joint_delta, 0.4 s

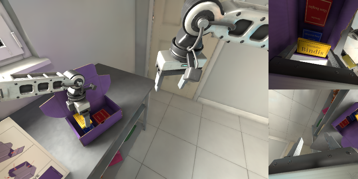R joints 103 50 -84 120 -87 95 -110, 403 -175 327, 21 0 -98, 0 100 0, 70. L joints 87 27 -110 75 -87 77 -7, 502 178 103, -8 11 -99, -81 -58 0, 98. Torso joints 430. Base. Head -9 40. Camera 124 -13 563, 76 -12 -64, -16 -99 0

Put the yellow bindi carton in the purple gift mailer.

R503499502498504503499500 L426464485420472438486512 T497 B500500500
